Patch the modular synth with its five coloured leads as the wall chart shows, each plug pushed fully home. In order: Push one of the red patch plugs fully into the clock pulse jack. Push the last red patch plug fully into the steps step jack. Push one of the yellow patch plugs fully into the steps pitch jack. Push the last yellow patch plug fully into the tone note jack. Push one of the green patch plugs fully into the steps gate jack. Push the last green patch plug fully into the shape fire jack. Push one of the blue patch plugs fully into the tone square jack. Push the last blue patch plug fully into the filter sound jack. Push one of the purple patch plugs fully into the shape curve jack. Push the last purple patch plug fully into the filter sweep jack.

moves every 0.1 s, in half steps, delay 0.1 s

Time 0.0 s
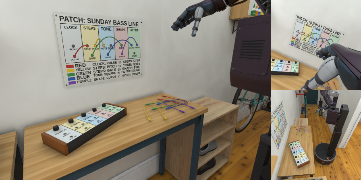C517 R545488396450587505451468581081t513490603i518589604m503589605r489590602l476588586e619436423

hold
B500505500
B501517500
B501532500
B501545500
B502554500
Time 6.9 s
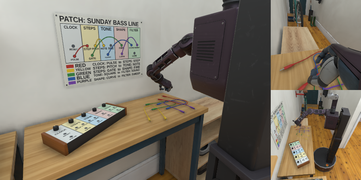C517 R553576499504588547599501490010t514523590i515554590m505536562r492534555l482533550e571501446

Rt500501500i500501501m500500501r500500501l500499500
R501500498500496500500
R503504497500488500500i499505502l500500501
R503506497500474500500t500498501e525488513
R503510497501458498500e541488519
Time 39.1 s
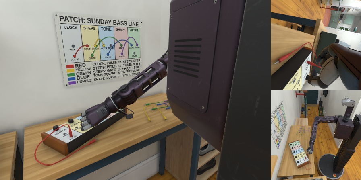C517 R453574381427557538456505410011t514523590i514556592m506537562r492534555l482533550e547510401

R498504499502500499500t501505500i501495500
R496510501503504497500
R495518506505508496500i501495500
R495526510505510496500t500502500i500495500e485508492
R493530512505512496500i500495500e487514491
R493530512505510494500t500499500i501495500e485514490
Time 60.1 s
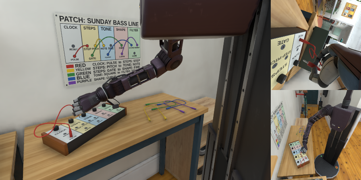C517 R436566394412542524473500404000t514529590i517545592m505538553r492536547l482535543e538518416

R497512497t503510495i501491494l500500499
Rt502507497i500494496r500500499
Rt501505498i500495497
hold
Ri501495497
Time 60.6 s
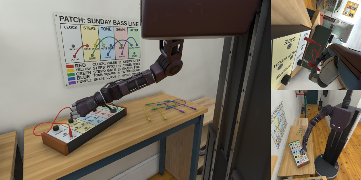C517 R435569394412541525473500404001t515528590i516545592m505538553r492536547l481535542e538520414

hold
hold
R498500499
hold
hold
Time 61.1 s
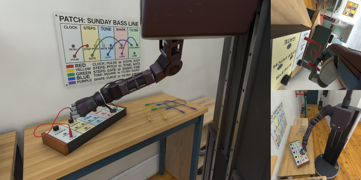C517 R435569394412541525473500404001t515528590i516545592m505538553r492536546l481535542e538520414

hold
R496508501501500504500
R493520504502500508500
R495526504
R497524503501500504500
R498518501
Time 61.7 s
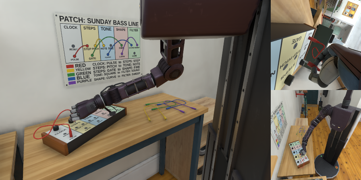C517 R434572395411538525473500404001t515528590i516545592m505538553r492536546l481535542e538524408

R498516499
R499512498
R499510498
R499510498
R499508498
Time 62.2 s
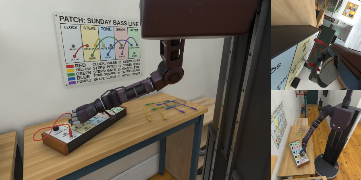C517 R434576395410537525473500404001t515528591i516545592m505538553r492536546l481535542e536527404

R506504498
R510504497t501506497
R508502498t502507496i502493496
Rt502508496
Rt502509496i501491495
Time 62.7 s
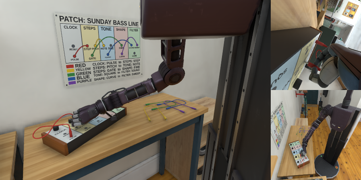C517 R435577395411537525473500404001t515529590i517545592m505538553r492536546l481535542e538527403

Rt501510495i500490493
Rt501511494i499488492
Rt502511494
R499500498t503509495i501491494
Rt503511494i501489493
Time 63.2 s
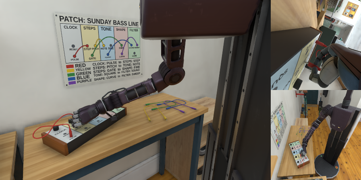C517 R435577395411537525473500404001t514529590i517545592m505538553r492536546l481535542e538527403

R502500499t503512493i502489492
R502502499t503513493i503488492
R502506499
R500510500t503514492i503487491
R500512500t503517490i504485489
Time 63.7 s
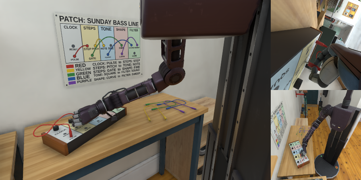C517 R435577395410537525473500404000t515529590i516545592m505538553r492536546l481535542e537527403

R500512500t503519489i504483487
R500514500t504521487i505481485
R500516500t505523484i506479482
R500518500t506525482i506477479
R500516500
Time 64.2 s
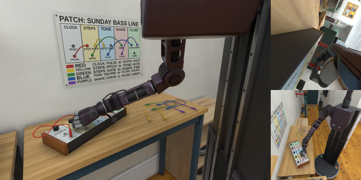C517 R435580395410537525473500404000t514530590i516545592m505538553r492536546l481535542e536529401

Rt506524482
R500508500
R499504498
R499502498
hold
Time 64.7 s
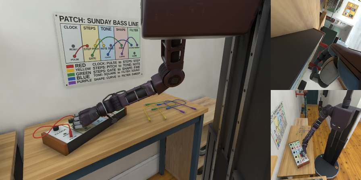C517 R435580395410537525473500404000t514530590i516546592m505538553r492536546l481535542e536529401

hold
Rt505520486i505480483
Rt502508496i502491495
Rt500499500i500501500
Rt500497500i500503500
Rt500495500i499505500
Rt500491501i498511499m500499504r500499501l500500501
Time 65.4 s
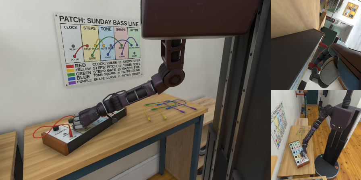C517 R436580395411537525473500404003t513528590i515548592m505538553r492536546l481535542e537528401

Rt501494500i499509499m500500505r500498505l501498504
Rt501498500i500505499m500500505r500499504l501497504
R501498498t501501500m500500505r500499506l500499504
R513494494i500499500m500499504l500500502
R529488491t500501500m500499503r500499504l500500501
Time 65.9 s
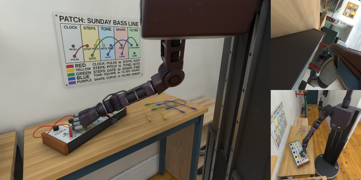C517 R436580395411537525473500404013t514522591i515557591m505537560r492534552l482533547e538528401

R554474486499502496500m500499502l500500501
R574458482498506492500l500500501
R578438489496510487500m500500501l500500501
R567422501494516479500l501500502
R555428511490520474500
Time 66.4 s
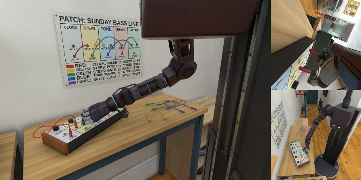C517 R450572393414542528469500405011t514523591i514556591m505536562r492533555l482533548e551520409

R547440519486524469500
R540456523484526467500e479400577
R537466525485524469500e479414556
R532476522486522473500e486434538
R524482518487518479500e488446529
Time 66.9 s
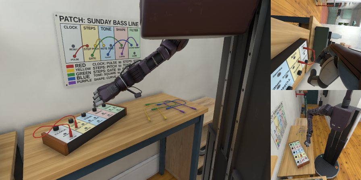C517 R464558399437568537449500414011t514523591i514556591m505536562r492533555l482533550e548489435

R515488514490512486500
R507492508493508492500
R503496503
hold
hold
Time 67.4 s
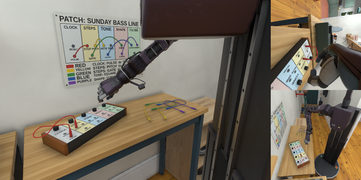C517 R467556401448577537442499419011t514523591i514556591m505536562r492533555l482533550e547483437

hold
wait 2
B495496504
B486489511
B476481520
R507498502500500500500 B467473527
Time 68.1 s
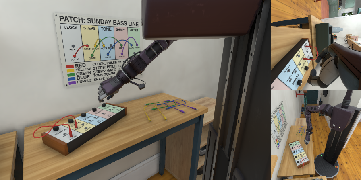C517 R469556402447577536443500418011t514523591i514556591m505536562r492533555l482533550e549483441

R506498500 B459467532
B454462537
B452460539
B451460540
B453462538
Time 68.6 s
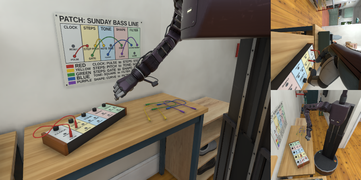C517 R484556407443577530453500412011t514523591i514556591m505536562r492533555l482533550e558483454

B458465534
B465471528
B473478522
B483487514
hold
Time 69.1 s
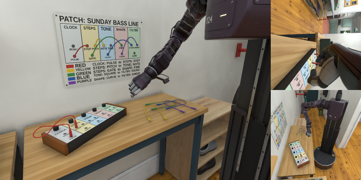C517 R499556415440577523464500407011t514523591i514556591m505536562r492533555l482533550e566483470

hold
hold
hold
hold
hold
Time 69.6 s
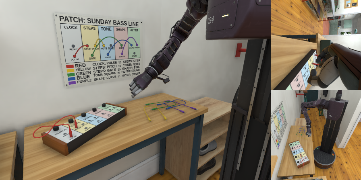C517 R499556414440577523465500406011t514523591i514556591m505536562r492533555l482533550e566483470

hold
R499500496
hold
hold
hold
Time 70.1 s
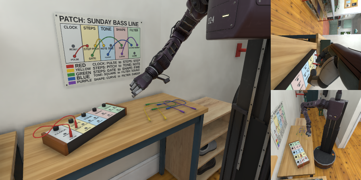C517 R499556415440577523465500406011t514523591i514556591m505536562r492533555l482533550e566483470

R501502504499504496500
R505506509497510488500
R508512519492520479500
R510516526488528472500
R514520531483532470500
R515520535480532468500
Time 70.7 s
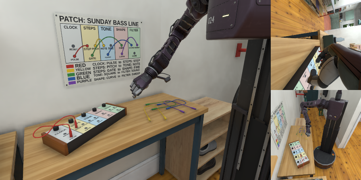C517 R501558418453585525453500412011t514523591i514556591m505536562r492533555l482533550e564481471

R515520535478534469500
R514520533477534471500
R512520534475534472500
R515520535475534472500
R515520535474534474500
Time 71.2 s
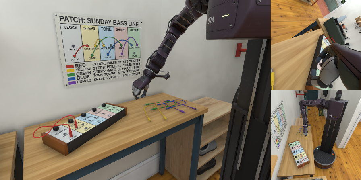C517 R506565428486598514427499431011t514523591i514556591m505536562r492533555l482533550e561473472

R515520535470534478500
R514520533469534480500
R514520533467534481500
R514520533468534482500
R514522531466534485500
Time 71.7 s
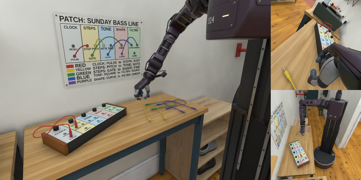C517 R511570437506599487410499456011t514523591i514556591m505536562r492533555l482533550e562473472

R514530525467534487500
R513536517467532489500
R514546504472528491500
R510550493478520496500
R506542486487512498500
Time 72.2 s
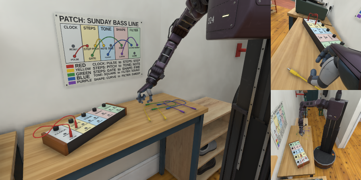C517 R515579440508591458402500482011t514523591i514556591m505536562r492533555l482533550e566484469

R502528487493506498500
R502514491498504499500
R501506496
R499500498
hold
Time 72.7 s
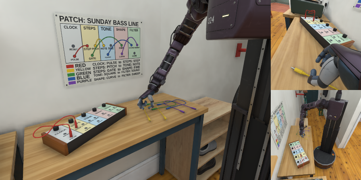C517 R515584438506588453401500487011t514523591i514556591m505536562r492533555l482533550e567489468

hold
R503508489
R506518477
R509532466
R508540464500502500500
R507542469
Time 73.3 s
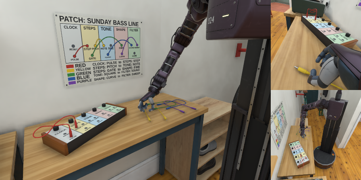C517 R516589434506588453401500487011t514523591i514556591m505536562r492533555l482533550e568495465

R506536477
R502526487
R502516491
R499506496
hold
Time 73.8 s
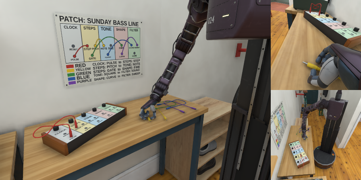C517 R517596430506588453401500488011t515523590i514556591m505536562r492533555l482533550e569500462

hold
Rt500505501i500496501
hold
R501502498t500504500i501495500
R501502498i500495500
Rt499501500i500495500
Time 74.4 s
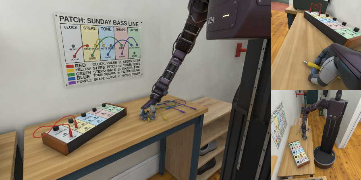C517 R517596430506588453401500488004t515527590i515551591m505536562r492533555l482533550e569500462

Rt499497500i500496500
Ri500495500
hold
Ri501496500
Rt500501500i500499499
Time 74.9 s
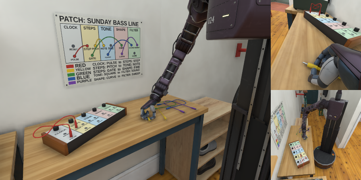C517 R517596430506588453401500488004t515525590i516545592m505536562r492533555l482533550e569500462

Rt500506498i501496497m500500498r500501498l500500499
Rt501510496i502493495m500500497r500500497l500500498
Rt501510496i502492495
Rt500507498i499493497m500500497r500500498l501500498
Rt501508497i499492496m500500497r500500498l501500498
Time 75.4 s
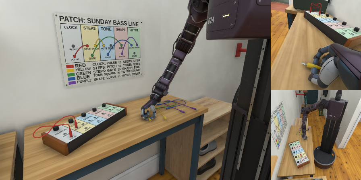C517 R517596430506588453401500488001t515527589i516544591m505536559r492534552l482533548e569500462

Rt501507498i502494497r500500498
Rt501508497i502493496m500500497r500500498l500500498
Rt501509496i502492495r500500498l500500498
Rt501511495i499490494m500500498r500500498
Rm500500498r500501498l500500498
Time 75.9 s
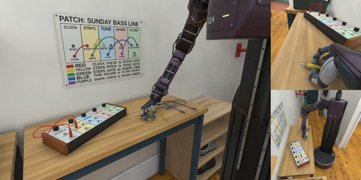C517 R517596430506588453401500488001t515527590i517544591m505537555r492533549l483533545e569500462

Rt502512495i502489494
R499500498m500501498l500501499
R499496498
R499488498i502490494r499501499
R499474498t501510496i502491495l500501499
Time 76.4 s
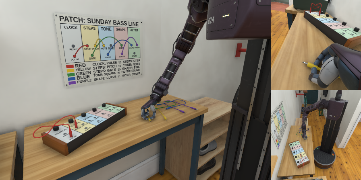C517 R517595430506588453401500488001t515527590i516544592m505537553r492534548l482534543e569500462

R499462498t500506497i501494496
R499448498t500505498i501495497r500501499
R499442498
R499450498t501506497i501494496
R499466498t501508497i501493496
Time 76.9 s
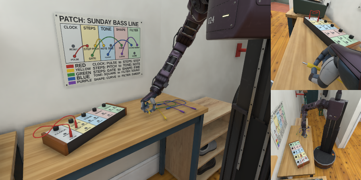C517 R517584430506588453401500488001t515527590i516544592m505538553r492536547l482535542e570491466

R499482498t501507497i501494496
Rt501505498i501495497
R499498498
hold
hold
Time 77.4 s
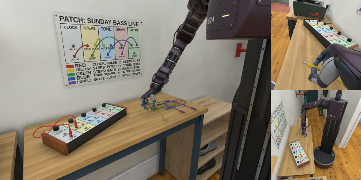C517 R517581430506588453401500488001t515527590i516544592m505538553r492536547l482535542e571487468

R490492495504498501500
R479480492511492503500
R461466482522484504500
R447456476531478505500
R439454470536474508500t500506497
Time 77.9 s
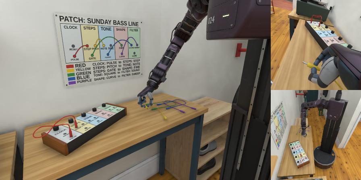C517 R512576428507593463402500480001t515527590i516544592m505538553r492536547l482535542e568485469

R440458468539472511500t500507497i501493496
R444466467540470515500t500506497i501494496
R450474465540470515500i501495497
R453482462539470518500
R455486459537470520500
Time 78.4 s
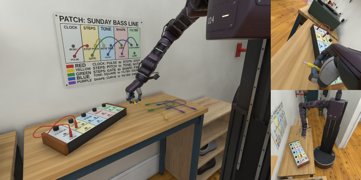C517 R496567420499600501411500454001t515527590i516544592m505538553r492536547l482535542e554483469

R455488459536470523500
R455490459535470525500
R453490460535470527500
R451490460533470528500i501494497
R449492461530470531500i501495497
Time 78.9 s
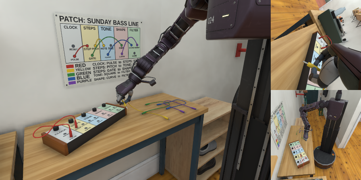C517 R483565412474592528427500432001t515527590i516544592m505538553r492536547l482535542e549495463

R447492462528470531500i501494497
R447494462529472533500
R443492463527472534500t500505498i501495497
R439494464523470535500t500506497i501494496
R436494469521470535500
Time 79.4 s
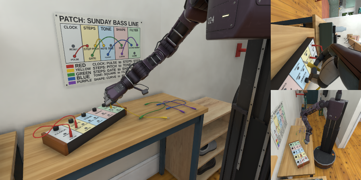C517 R468562403441572537447500415001t515527590i516544592m505538553r492536547l482535542e544505455

R430498475519472536500t501507497i502493496e479526471
R423498481517472537500t501508496i502492495
R415504496514476531500t501509496i501491494
R411510510510480526500t501511495i500490493
R425522516506486519500t501512494
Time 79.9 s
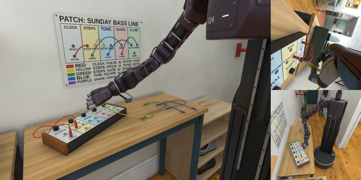C517 R446562400416546529467500406001t515527590i516544592m505538553r492536547l482535542e538513446

R448532513504490513500i502489492
R473534508i502489493
R493526504
R501514502t501510496i502491494
Rt501506497i501494496
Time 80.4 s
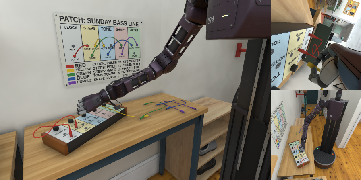C517 R439569402413541526471500404001t515528590i516544592m505538553r492536547l482535542e539521437

Rt501505498i501495497
R501500498
hold
hold
R499506496501500504500
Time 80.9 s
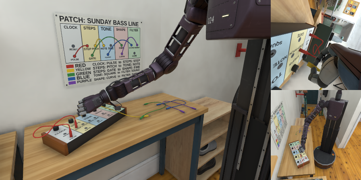C517 R439569402413541526471500404001t516527591i517544592m505538553r492536547l482535542e539522436

R498516494502500506500
R501524496504500505500
R501522498504500505500
R501518498
R501516498
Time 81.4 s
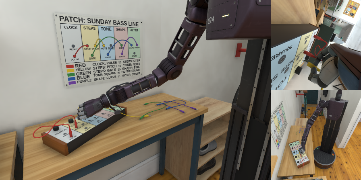C517 R439574402411537527471500404001t516527591i517544592m505538553r492536547l482535542e543528425

R502512499
R502510499
R501508498
R501508498
R503504497
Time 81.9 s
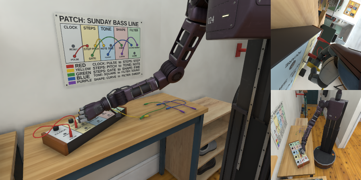C517 R439576402411537527471500404001t515527591i517544592m505538553r492536547l482535542e543530422

hold
R503502497t501506497i501493496
Rt501508497i501492495
Rt501509496i500491494
Rt501510495i499490492
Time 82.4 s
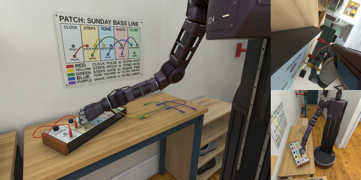C517 R439577401411537527471500404001t515527591i518544593m505538553r492536547l482535542e543530421

Rt502511495i500489492
R502498499t503512494i501488491
R502498501t503513493
R501502502
R500506500
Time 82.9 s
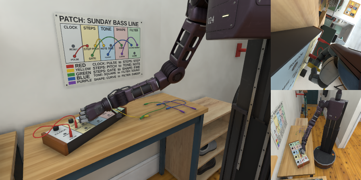C517 R440577402411537527471500404001t515527591i516544592m505538553r492536547l482535542e544530422

R502510499t503514492i503487490
R502514501t503517490i503485488
R502516501t503519489i504483486
R502516499t504521487i505481484
R500518500t505523485i506479481
